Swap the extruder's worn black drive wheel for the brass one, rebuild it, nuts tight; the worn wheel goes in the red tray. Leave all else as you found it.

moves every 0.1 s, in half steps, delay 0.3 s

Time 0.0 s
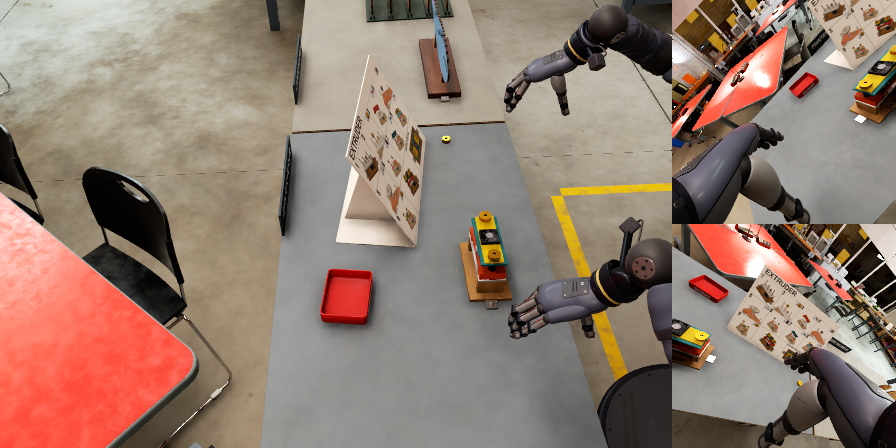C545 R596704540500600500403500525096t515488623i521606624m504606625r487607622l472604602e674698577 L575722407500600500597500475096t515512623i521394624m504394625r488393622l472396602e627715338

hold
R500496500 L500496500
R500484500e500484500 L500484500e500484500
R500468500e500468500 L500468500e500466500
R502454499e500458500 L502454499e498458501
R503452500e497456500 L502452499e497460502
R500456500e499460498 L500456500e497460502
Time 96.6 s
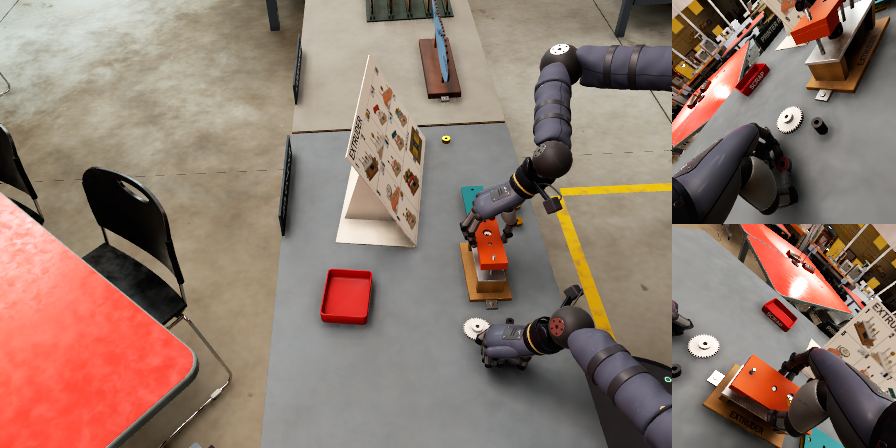C545 R564745483500600500400500500048t515515624i524577625m507577625r490540559l479540553e612691561 L563774425500600500586500449007t518468604i518435605m507457572r490459564l478461557e615710339

R500464502r499501499l500501499 L509418511500492500500t499505501i499497502m500500497r500500497l500500498
R504460514 L516402520500488500500i499496501m500500497r500499498l500500498
R508460531 L523402526500484500500t500506501i499497501m500499500r499499500l500500501
R513476561r500502499 L521422524500486500500t500505501i500498501m500500506r500501504l500501504
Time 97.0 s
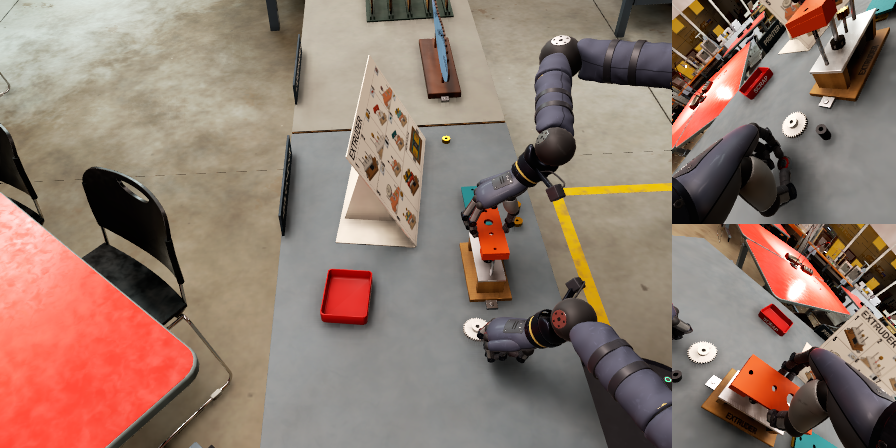C545 R564737482500600500400500500048t515515624i524577625m507578625r490541557l479541552e611686561 L564767426500600500587500450006t518467605i518435606m507457568r490459560l479459554e614708338

R520498588e565488573 L514446519500490500500m500501507r500501504
R523508600e577490574 L509472511m499500506
R524510602e585494571 L502490504r500500502l500500502e492496503
R523514598e590498564 Lr500500502e496494500
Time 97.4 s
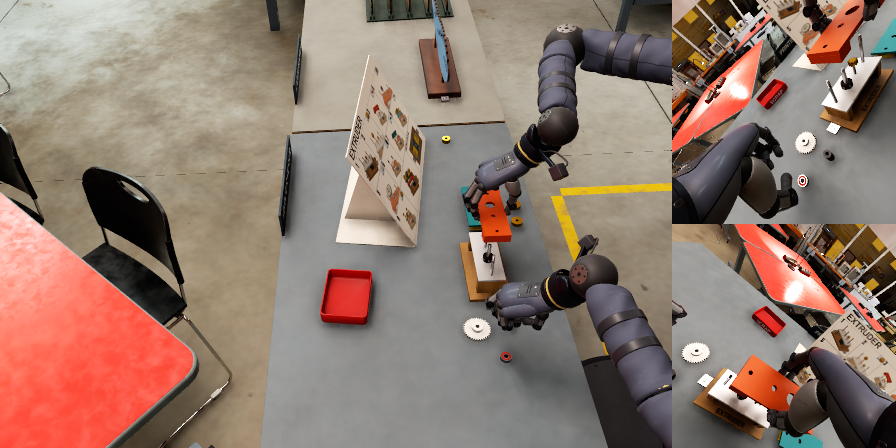C545 R565730490500600500400500500048t515515624i524578625m507578625r490542556l478541551e616683568 L568747430500600500591501459015t517473606i517432608m507456568r490459560l479460555e609708341

R523518596e593496556 Lr500500502l500500502
R523526596 Lr500500502
R523532596
R521540592
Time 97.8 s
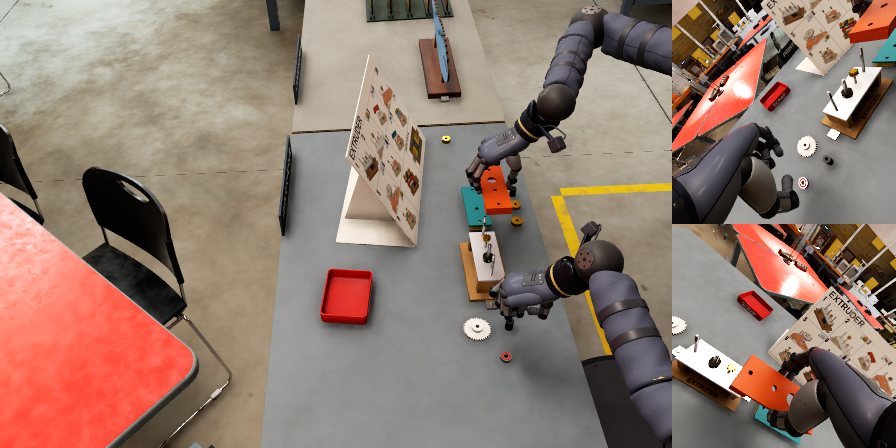C545 R570732512500600500400500500048t515515624i524578625m507578625r490543556l478542551e634681583 L569743431500600500592500461017t517475607i517431608m506457574r490460564l478461558e607708343

R520544590
R520544588
R520544588
R520546590
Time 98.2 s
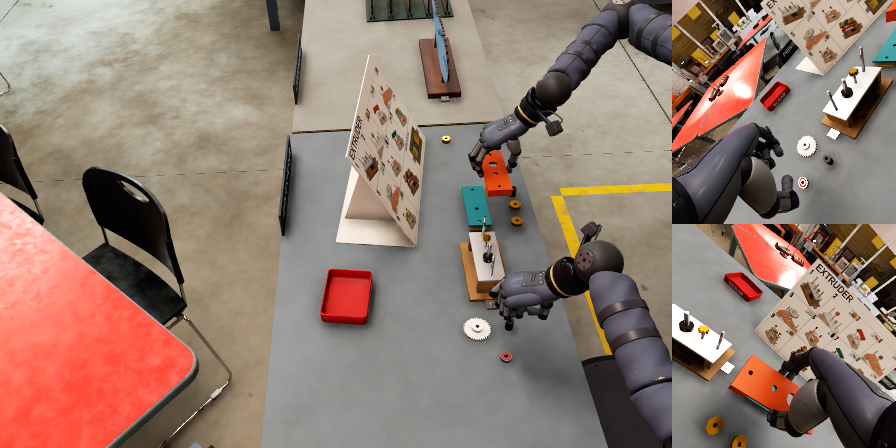C545 R575739532500600499400500500048t515515624i524578625m507578625r490543556l478542551e655681592 L569743431500600500592500461017t517475607i517431608m506457574r490460566l478461559e607708343

R520546590
R520546588
R519548580
R512552553
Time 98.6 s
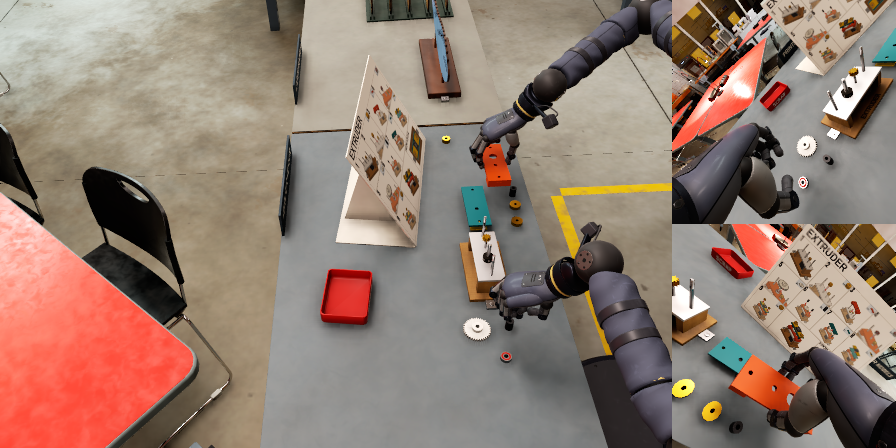C545 R580749552500600500400500500048t515515624i524578625m507578625r490543556l478542551e670681595 L569743431500600500592500461017t517475607i517431608m506457574r490460566l478461559e607708343

R505552524e492508499
R503544506502500500500e486506500
R500530502
R500516500
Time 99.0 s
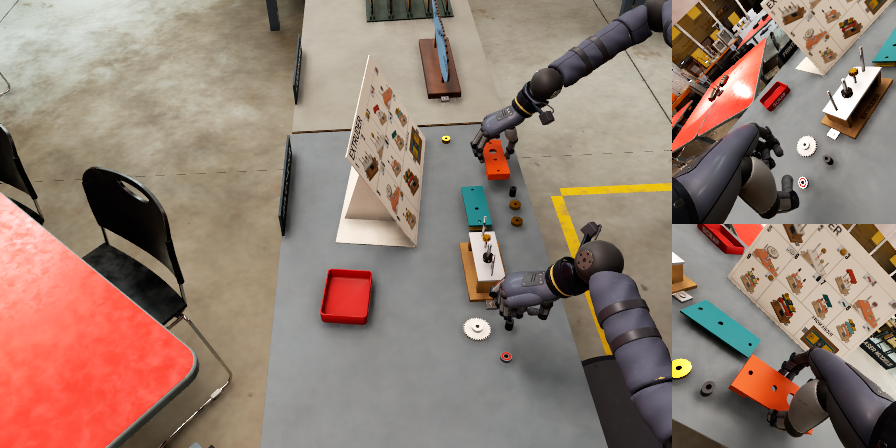C545 R583760568500600499400500500048t515515624i524578625m507578625r490543556l478542551e677681595 L569743431500600500592500461017t517475607i517431608m506457574r490460566l478461559e607708343

hold
hold
hold
hold
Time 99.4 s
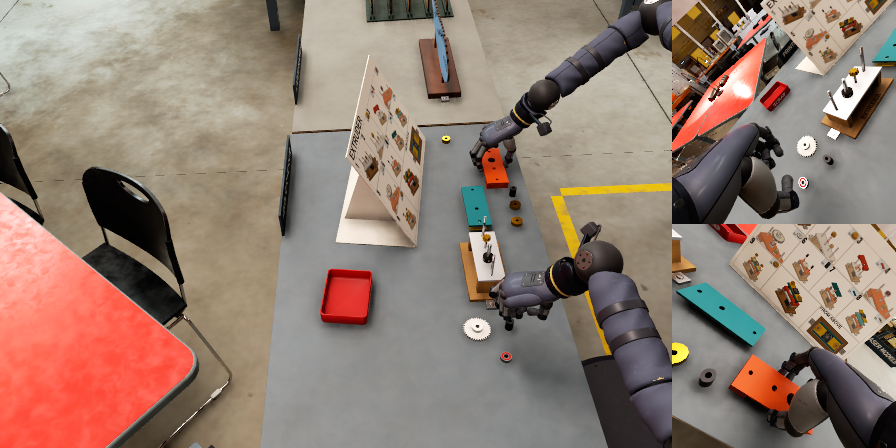C545 R584767569500600500400500500048t515515624i524578625m507578625r490543556l478542551e675682595 L569743431500600500592500461017t517475607i517431608m506457574r490460566l478461559e607708343

Lt500502504i499496506m500500505
Lt501511513i500485514m499495522
Rt505541486 Lt500525517i503472516m499472544
Lt499531511i503472509m501448543
Lt499524504i503482502m501448527
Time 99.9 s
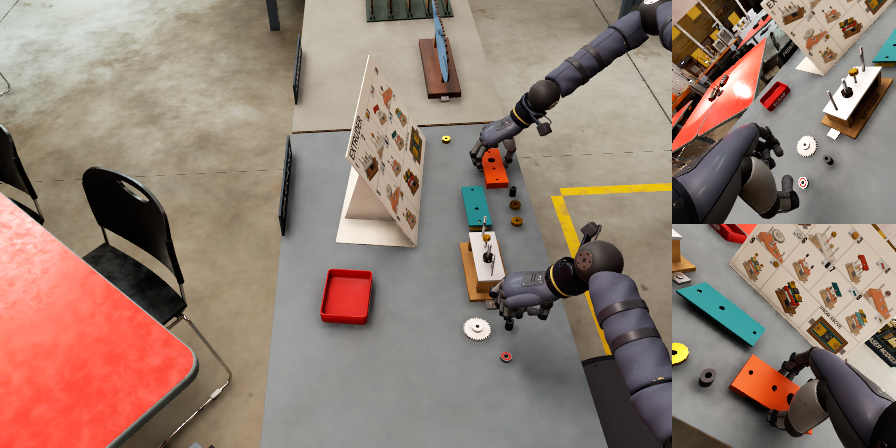C545 R584767569500600500400500500048t515515624i524578625m507578625r490543556l478542551e675682595 L569743431500600500592500461018t517476608i517430610m506457575r490460566l478461559e607708343

Lt498512499i504494499m501463507
Lt498505499i504497499m501483500
hold
Lm500497500
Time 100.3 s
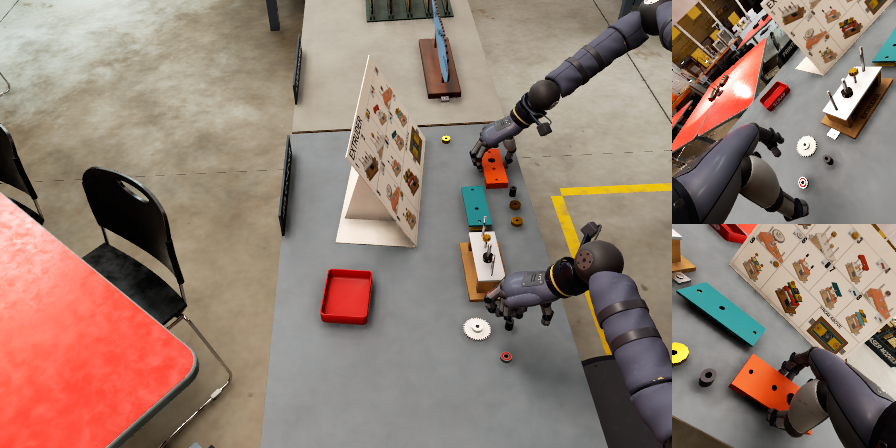C545 R584767569500600500400500500047t516515624i524578625m507578625r490543556l478542551e675682595 L569743431500600500592500461088t517507624i520397625m506411625r490460566l478461559e607708343

Rt502532492i498484497m499485496 L500498502t500494501i500502500m500505500
Rt501511499i499494500m500495499 L500494514t500489501i500510500m500512500
R500498500t500499500i500501500m500501500 L497488528t500486501m500512500
Rt500498500i500502500m500502500 L496486539t500488500m500512500
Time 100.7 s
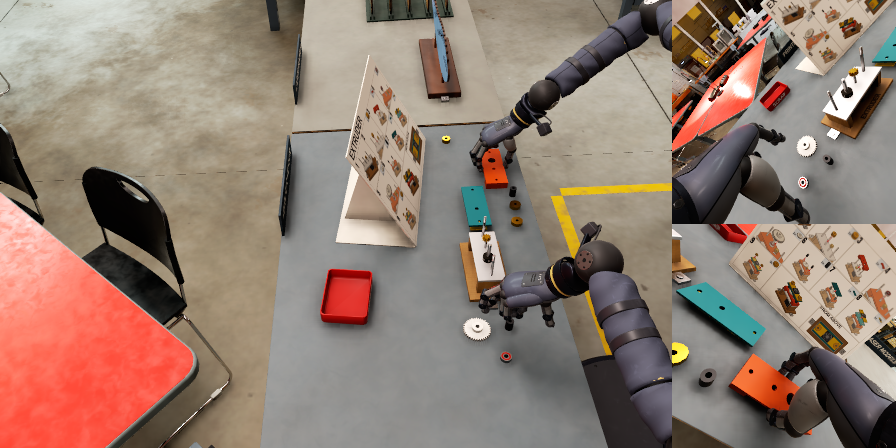C545 R584767569500600500400500500047t516515624i524578625m507578625r490543556l478542551e675682595 L569743431500600500592500461096t515512623i523398625m507394625r490460566l478461559e607708343

R500496500t500498500i500503500m500503500 L497484543t500488500i500507499m500512500
R500486500t500497500i500504500m500503500 L497482543500498500500t500488500i500510500m500512500
R498474502 L497484541t500488500i500511500m500512500
R488462517500496500500t500497500i500499500m500499500r500499502l500499501 L497486541t500489500i500511500m500512500
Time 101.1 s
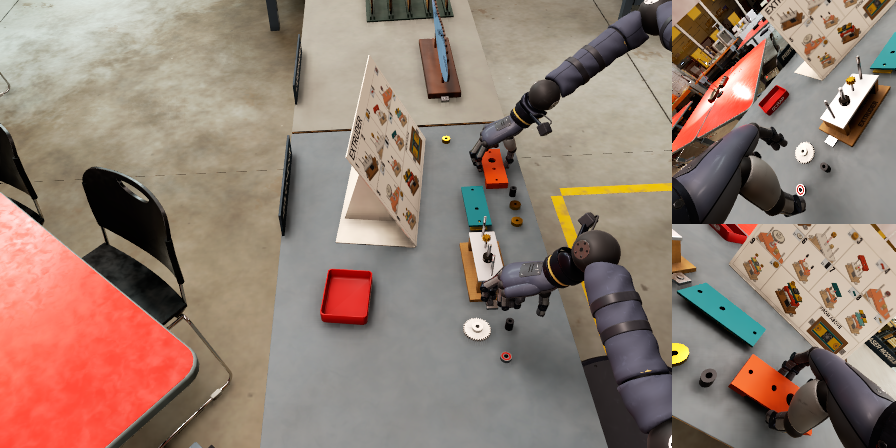C545 R584767569500600500400500500052t516513624i524580626m507580625r490543556l478542551e675682595 L568741436500600500592500461074t515497625i523408626m506407625r490460566l478461559e603712349

R474456533500490500500t499500500r500500504l501497503 L495486543t500491500i500511500m500512500
R458472555500482498500t499502500r500499504l501498505 L495488543t500492500i500511500m500505500
R446492573500478498500t499503500m499500500r500497504 L495490543t500498500i500506500m500504500
R439500581500476500500r500497504l500500502 L495492545i500501500m500501500
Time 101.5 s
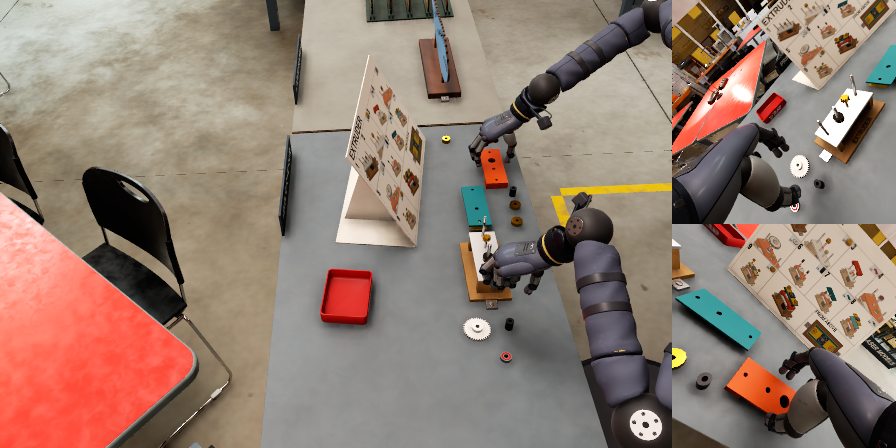C545 R583762571500600500400500499058t516510624i524583626m507582625r490543556l478541551e676681595 L568738446500600500593500462046t515483625i523421626m506423625r490460566l478461559e595717360

R439500581500476502500r500499504l500500502 L495494545t501492498i500505499m500506499r500500499
R441500579500476502500t500501500r500501503 L495496543t500498500i500501500m500501500r500500501
R444500575500476500500r500500502l500500502 L497498543t501491498i500505499m500504499r500500499e481500544
R456500557500480500500r500500502 L497500545t500502500i500499500m500498500r500500501
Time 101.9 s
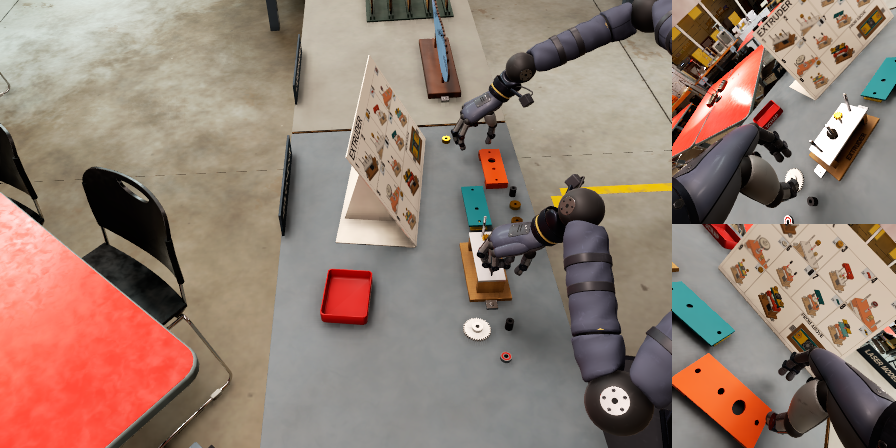C545 R572758586501600500401501484054t515512625i524581626m506581625r490540562l479539556e669681595 L566736455500600500593500462033t515478625i523430626m506430625r490460566l478461559e590720372

R470500540500488502500l501500502 L495500545
R486500522502494502500 L497502545t499504501
L499502542
L499508540
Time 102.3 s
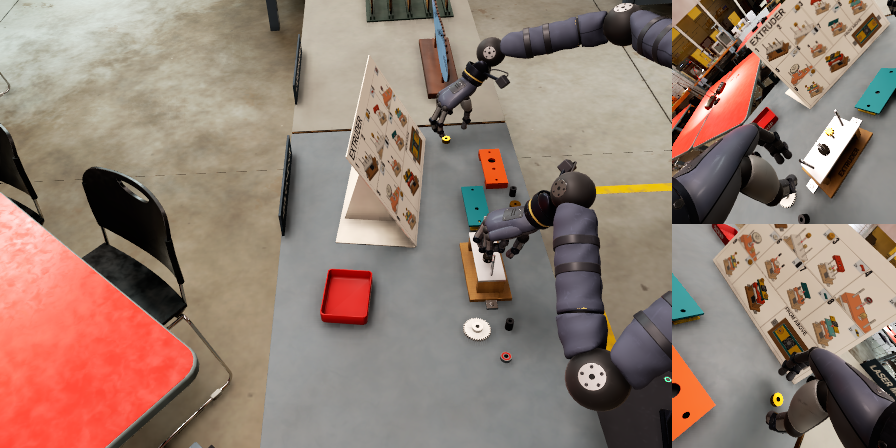C545 R560758601501600499406500467053t515513624i524581626m506581625r490540565l478539558e654686591 L565735465500600500593500462022t516471623i523434625m506433625r490460565l478461559e585720382

L496514539
L495526531
L496536519
L501542508
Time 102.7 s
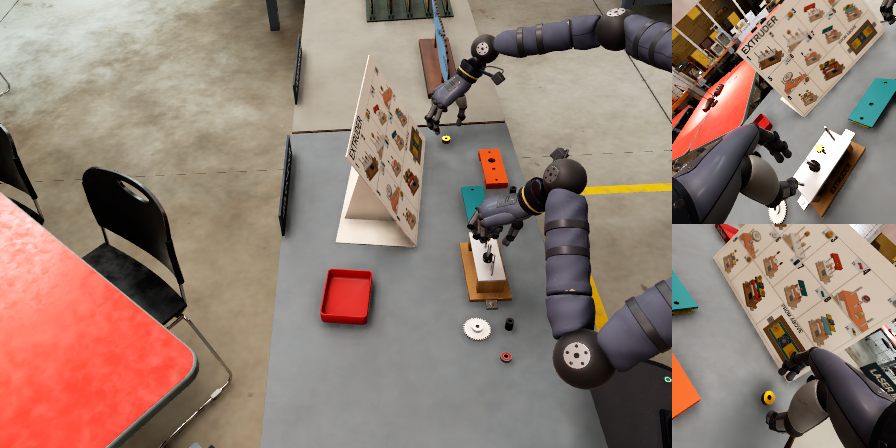C545 R558758603500600500406500465053t515513624i524581626m506581625r490540566l479539559e651688590 L565736475500600500593500462029t515475624i523432625m506431625r490460566l478461559e584721392

L502544502
L502544498
L500542498e511508487
L500540500
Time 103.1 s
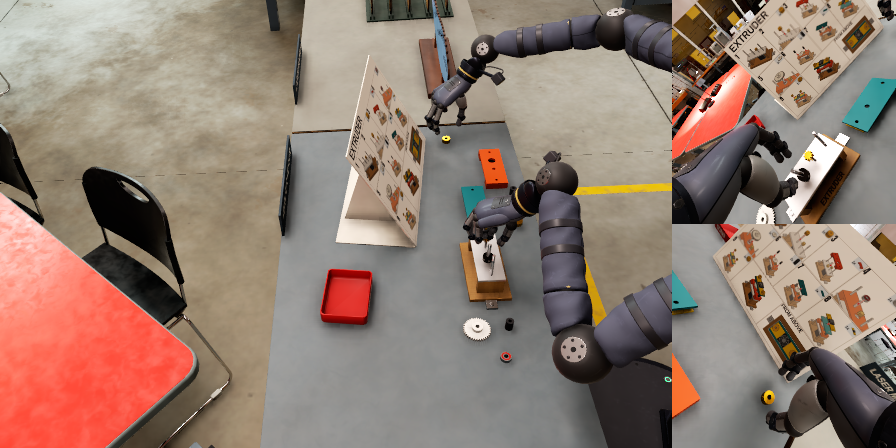C545 R558758604500600500406500465053t515513624i524581626m506581625r490540566l479539559e651688590 L564743480500600500593500462029t515475624i523432625m506431625r490460566l478461559e585724394

L500532500
L500518498
hold
hold
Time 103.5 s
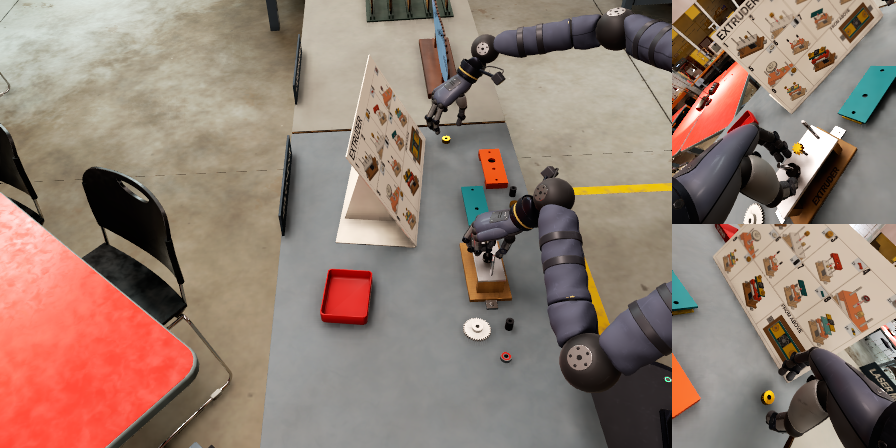C545 R558758604500600500406500465053t515513624i524581626m506581625r490540566l479539559e651687590 L564753479500600500592500462029t515475624i523432625m506431625r490460566l478461559e588727392

L500500500
Rt500504500i500496500m500496500 Lt500496500i500503500m500504500
R498506502t500512500i500488500m500488500 Lt500495500i500504500
R498514502t500508500i500492500m500492500 Lt500495500i500504500m500504500
R498520500t500505499i499497499m500498499r500500499 Lt500496500i500504500m500504500
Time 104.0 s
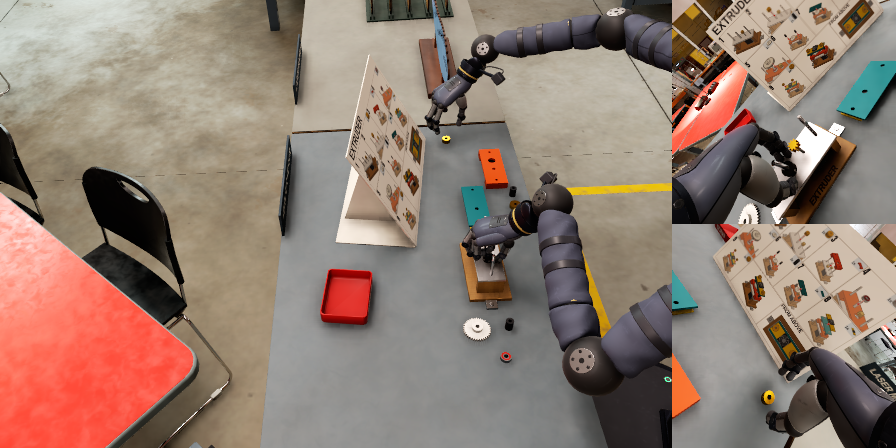C545 R558758604500600500406500465053t515513624i524581626m506581625r490540566l479539559e651688590 L564755479500600500593500462028t515475624i523432625m506431625r490460566l478461559e589728391

R498520500t500501500i500497500m500497500r500499500 Lt500496500i500504500m500504500
R500518500t500501500i500497500m500498500r500499500 Lt500496500i500504500m500505500
R500518500t500507499i500494499m500495499r500500498l500500499 L500500500t500501500m500505500
R500520500t500502500i500499500m500498500r500501500l499500500 Lt500498500i500501500m499500500
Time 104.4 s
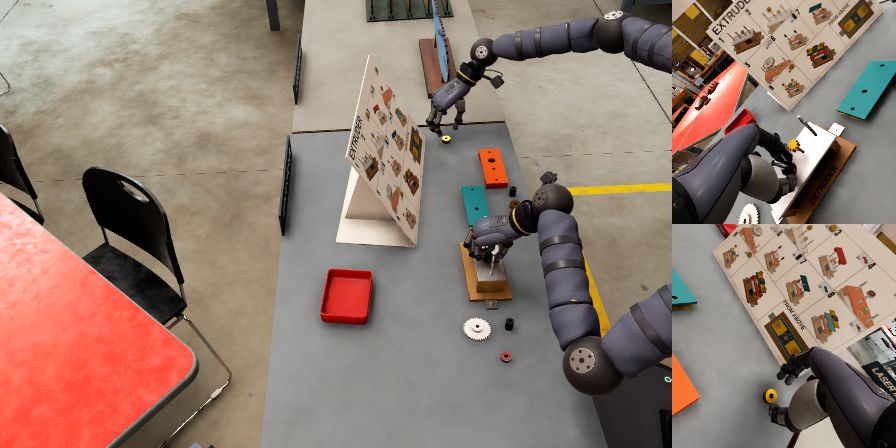C545 R558762604500600500406500465036t515522624i524572625m506573625r490540566l479539559e650689589 L564755479500600500593500462018t515470624i523437625m506437625r490460566l478461559e589728391

R500520500t500503500i500498500m500498500l500501500 Lt501492498i500503499m500501499r500500499
R500518500t500507499i500496500m500496500r500501499l500500498 Lt501486496i499505498m500503498r500500497l501500498
R500518500t500499500i500501500m500501500r500500501l501500500 L500498500t502484495i499507498m500506497
R500512500t500498500i500502500 L500486500r500500497l501499497
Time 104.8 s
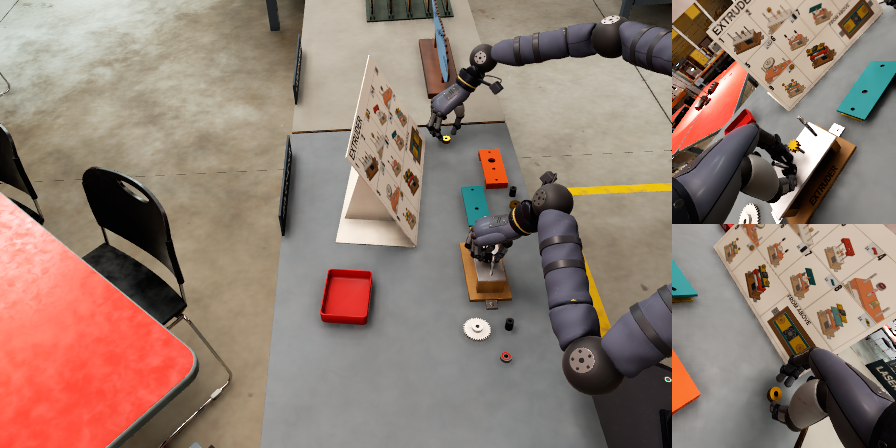C545 R558766604500600500406500465028t515525624i524568625m506569625r490540565l478539559e649691588 L564755479500600500593500462017t515471625i524439626m506439625r490460566l478461559e589728391

L498470500i499507498m500506498r500500497
L498458500t501486496r500500497l500500498
L500452500r500500497l500500498
L500450500r500500497l500500498
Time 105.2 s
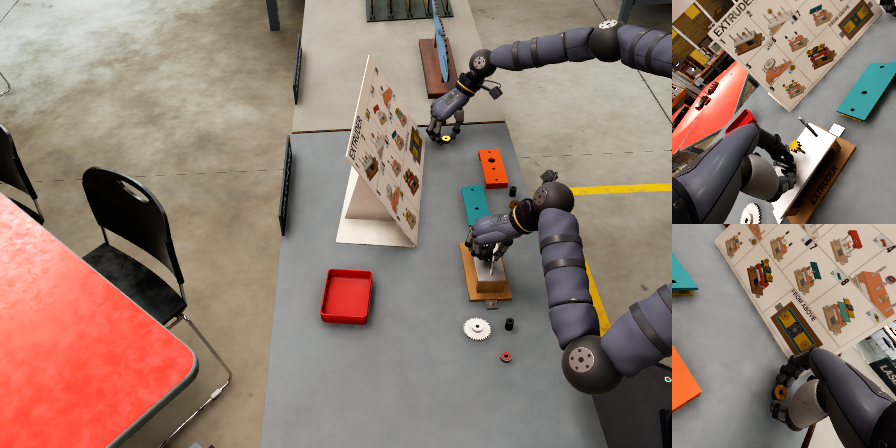C545 R558769604500600500406500465028t515526624i524568625m506569625r490540566l479539559e648693587 L564753479500600500593500462013t515468624i524439625m506440625r490460563l479460556e589727392

L496450500
L475448497500498498500r500499497l500499498
L453452493500496498500
L426472488500492500500e479468494
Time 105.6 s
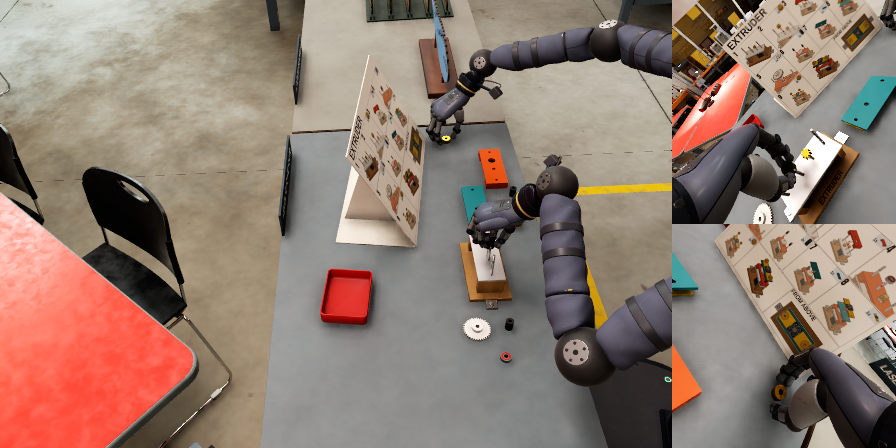C545 R558769604500600500406500465029t515525624i524569625m506569625r490540566l479539559e648693587 L564743479500600500593500462013t515468624i524439625m507439625r491460559l479460554e586725394

L406496485500490500500r499499499l500499498
L397514481500490500500
L397524483500490500500
L400532485500490502500t502486496r500498499
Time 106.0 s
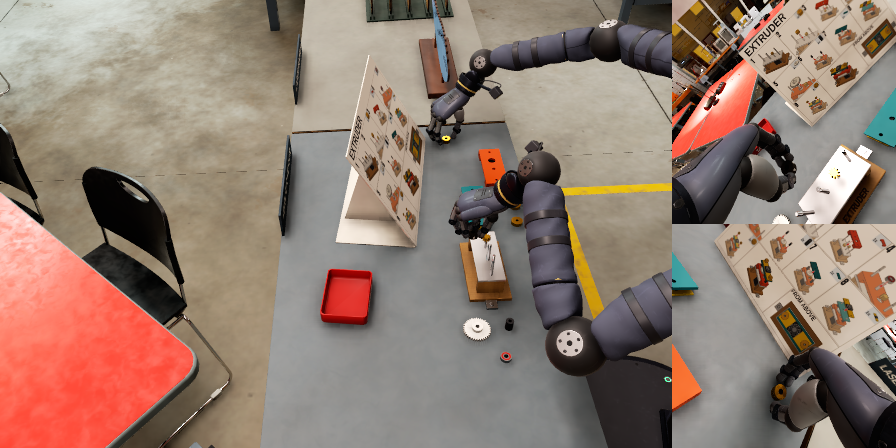C545 R558769604500600500406500465029t515525624i524569625m506569625r490540566l479539559e648693587 L552735478500600500594500466013t515468624i524439625m507439625r491459557l478459552e581719395

L402538485500490502500
L404540485500490502500
L404542485500490502500
L402542485500490502500e489486523
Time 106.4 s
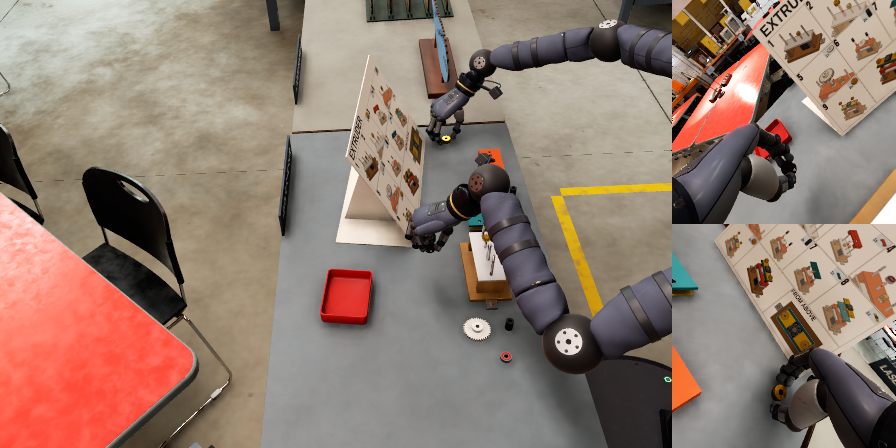C545 R558769604500600500406500465029t515525624i524569625m506569625r490540566l479539559e648693587 L529741474501600500596499473013t515468624i524439625m507439625r490458556l478458551e580716394

L402540485500490502500e485480532
L404540487500492502500
L410538488500492502500
L428532488500492502500
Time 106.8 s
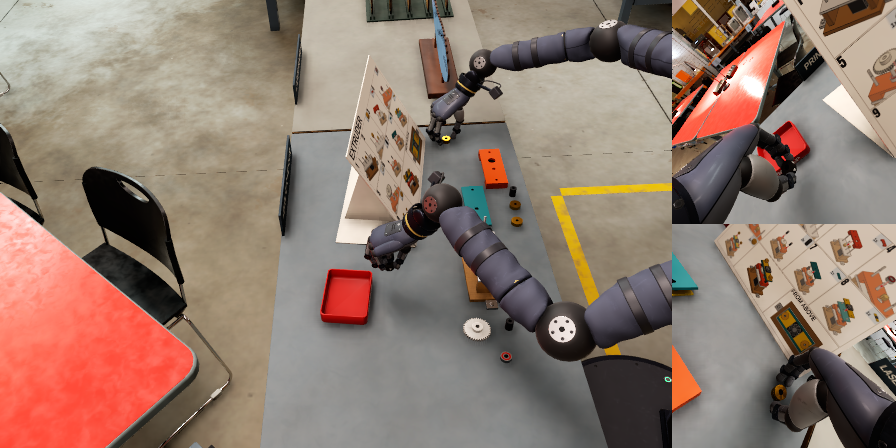C545 R558769604500600500406500465029t515525624i524569625m506569625r490540566l479539559e648693587 L508749471501600500598499481013t515467624i524439625m507439625r490457556l478458550e578714399

L451522491
L475510497500498502500
hold
hold
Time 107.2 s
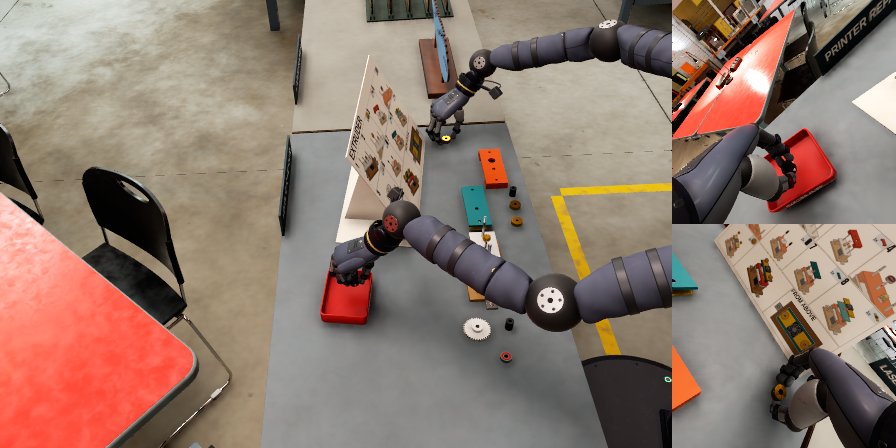C545 R558769604500600500406500465029t515525624i524569625m506569625r490540566l479539559e648693588 L490757468501600500599499486013t515467624i524439625m507439625r490457556l478458550e575709409

L500500500500500502500
L500502500
Rt500503500i500496500m500496500 L500504500
Rt500504500i500495500 L500512500
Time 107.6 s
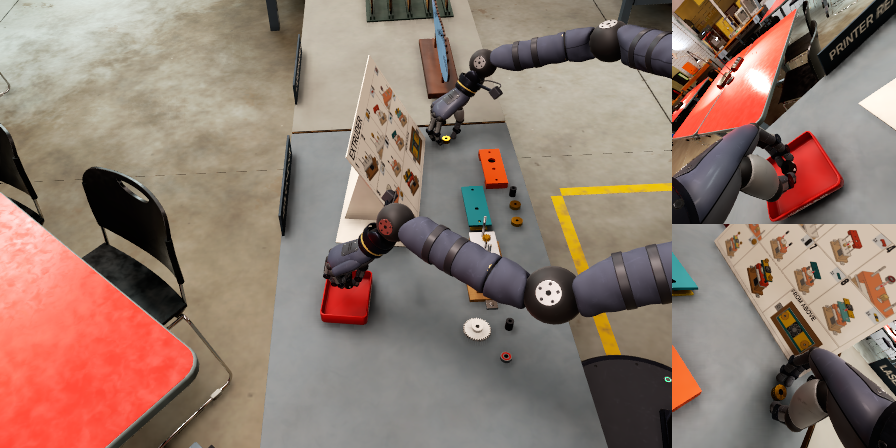C545 R558769604500600500406500465029t515525624i524569625m506569625r490540566l479539559e648693588 L488758468501600500599499487013t515467624i524439625m507439625r490457556l478458550e574707412

Rm500495500 L502524500500498500500
Rt500503500i500495500m500495500 L502536500
Rt500503500i500495500m500495500 L500540500
Ri500495500m500495500 L500534500
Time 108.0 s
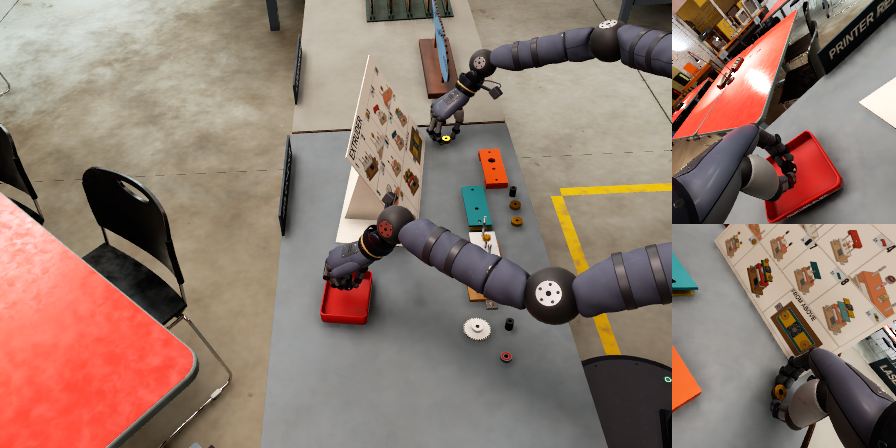C545 R558769604500600500406500465022t515528624i524565625m506566625r490540566l479539559e648693587 L488760468500600500599500487013t515467624i524439625m507439625r490457556l478458550e575708412

Rt500498500i500499500m500495500 L500522500
Rt499500500i500499500m501500500 L500510500
Rt500507499i499497499m500499499r500500499
Rt501512497i499495498m500498498r500500497l500500497
